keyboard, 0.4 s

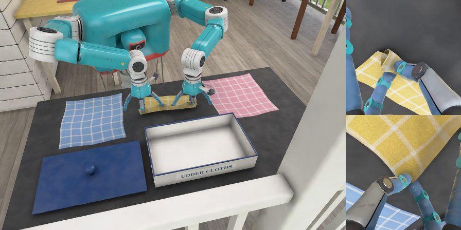R -141 680 774, 1 100 0, 8 0 -100, 0, tips 0 4 121, 80 0 120, 0 17 122, -75 0 122. L 60 681 787, 0 100 0, 8 0 -100, 0, tips 0 -7 119, 77 0 121, 0 -20 122, -79 0 121. Base. Camera 719, -2 69 73, 100 3 0

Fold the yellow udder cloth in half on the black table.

R> d4 f15 s23 index -3 0 1 L> d4 f15 s23
